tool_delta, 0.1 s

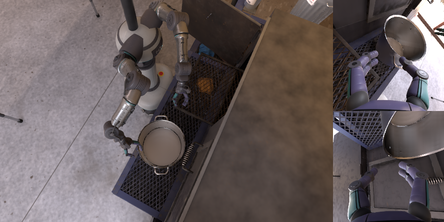R -144 897 58, 53 69 -49, 72 -7 69, 35, tips 0 -24 96, 8 22 97, -8 22 97. L 63 886 289, -5 60 -80, -91 -35 -20, 35, tips 0 24 96, 8 -23 97, -8 -23 97. Camera 1158, -1 96 27, 100 1 0

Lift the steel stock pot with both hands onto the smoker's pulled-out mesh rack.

R504499522499491504501t500500501i500501500m500501500 L495503531493511508501t500500500i500500500m500500500
